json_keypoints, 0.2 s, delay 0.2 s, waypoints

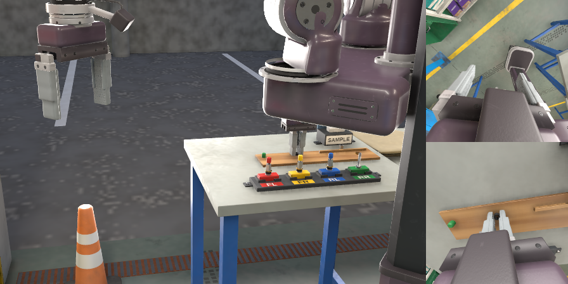R 303 -424 22, 0 0 -100, -70 -72 0, 14. L 324 432 357, 0 0 -100, 0 -100 0, 94. Base. Camera -262 970 562, 50 -80 -33, -85 -53 1
{"right": {"points": [302.2, -424.1, 142.4, 314.6, -412.3, 22.4, 290.9, -436.5, 22.4]}, "left": {"points": [323.9, 431.8, 477.0, 323.7, 374.8, 357.0, 323.7, 488.8, 357.0]}, "base": [0.0, 0.0, 0.000]}

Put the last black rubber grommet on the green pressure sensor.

{"right": {"points": [302.1, -424.0, 150.2, 314.3, -412.8, 30.3, 291.7, -435.9, 30.2]}, "left": {"points": [323.7, 432.0, 476.5, 323.6, 375.0, 356.5, 323.6, 489.0, 356.5]}, "base": [-0.1, 0.0, 0.000]}
